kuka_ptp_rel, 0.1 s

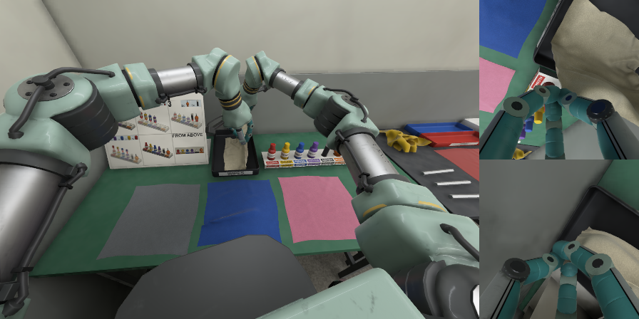R joints 92 29 -77 62 -134 87 22, 750 -229 171, 54 9 -84, -82 26 -51, 0, tips 0 -1 145, 10 -5 148, 6 9 145. L joints 107 -6 -96 67 -98 84 95, 538 -175 175, 13 -29 -95, 69 71 -12, 0, tips 0 4 148, 7 -2 148, 0 -7 145. Torso joints 265. Base. Head -17 43. Camera 106 -26 505, 70 -22 -69, -30 -96 0

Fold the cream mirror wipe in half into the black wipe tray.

R: PTP_REL {A1 -0.39, A2 0.31, A3 -0.12, A4 -0.09, A5 0.09, A6 -0.14, A7 -0.25}
R: GRIP(45.5)
L: PTP_REL {A1 -0.48, A2 -0.61, A3 -0.13, A4 -0.31, A5 -0.27, A6 -0.40, A7 0.45}
L: GRIP(43.2)
